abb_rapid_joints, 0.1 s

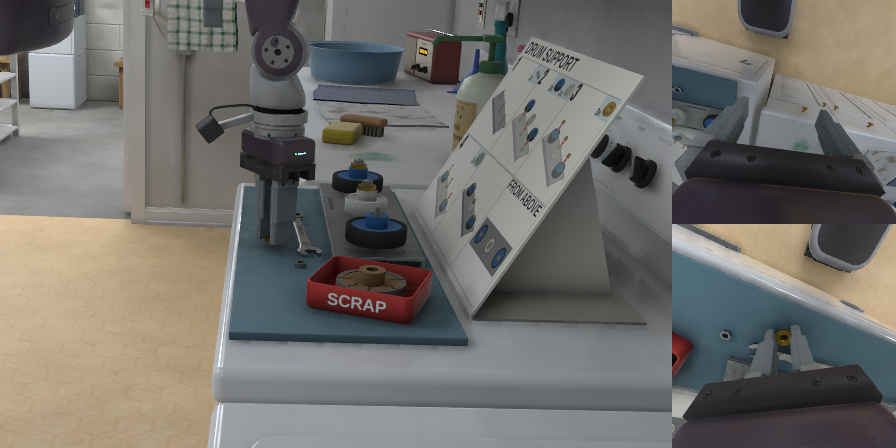R joints 13 50 28 90 -1 12 -40, 429 -272 29, 0 0 -100, -47 88 0, 21. L joints -1 7 20 122 0 30 1, 356 184 252, 0 0 -100, 0 100 0, 94. Torso joints 903. Base. Camera 325 -1400 370, 15 95 -28, 99 -14 6
T_ROB_R: MoveAbsJ [12.6,50.1,27.5,90.2,-0.8,11.9,-40.2], vmax, fine, tool0;
T_ROB_R: g_MoveTo 21.3;
T_ROB_L: MoveAbsJ [-0.8,7.4,20.3,121.7,0.2,30.2,0.6], vmax, fine, tool0;
T_ROB_L: g_MoveTo 94.0;
Set_torso [902.8];
Set_base [0.0,0.0,0.0];

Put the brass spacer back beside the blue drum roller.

T_ROB_R: MoveAbsJ [12.5,47.7,24.7,89.3,-0.6,18.1,-40.3], vmax, fine, tool0;
T_ROB_R: g_MoveTo 0.2;
Set_base [0.1,-0.1,0.0];
